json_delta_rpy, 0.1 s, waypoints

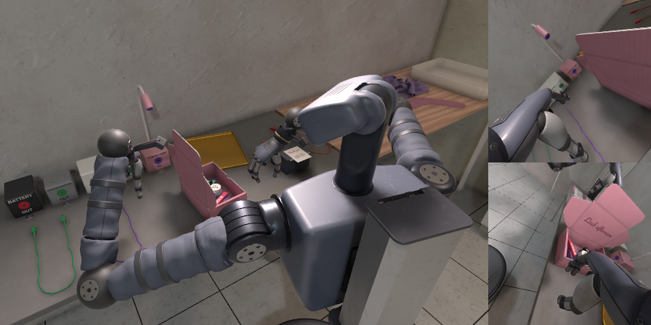R 438 45 910, 0 0 -100, -1 100 0, 48, tips 15 15 124, 24 78 125, 7 79 125, -10 41 66, -22 39 59. L 414 449 1004, 0 0 -100, -100 0 0, 96, tips 15 12 123, 23 -106 124, 6 -106 125, -10 -40 66, -21 -39 60. Base. Camera -374 340 1588, 78 -21 -58, -28 -96 -2

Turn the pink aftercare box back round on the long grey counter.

{"right": {"position": {"x": 12.4, "y": 13.6, "z": -0.1}, "rotation": {"roll": 0.0, "pitch": 0.0, "yaw": 0.2}, "grip": 0.31, "thumb": {"thumb_x": 0.0, "thumb_y": 9.6, "thumb_z": 0.0}, "index": {"index_x": 0.0, "index_y": -9.6, "index_z": 0.0}, "middle": {"middle_x": 0.0, "middle_y": -9.7, "middle_z": 0.0}, "little": {"little_x": 0.4, "little_y": 0.5, "little_z": -0.3}}, "left": {"position": {"x": -0.1, "y": 0.1, "z": 0.3}, "thumb": {"thumb_x": 0.0, "thumb_y": -0.3, "thumb_z": 0.1}, "index": {"index_x": -0.1, "index_y": -0.1, "index_z": 0.0}, "middle": {"middle_x": 0.1, "middle_y": 0.0, "middle_z": 0.0}, "ring": {"ring_x": -0.1, "ring_y": -0.2, "ring_z": -0.2}, "little": {"little_x": -0.5, "little_y": 0.0, "little_z": -0.3}}, "base": {"forward": -0.2, "left": 0.0, "turn_left": -0.1}}
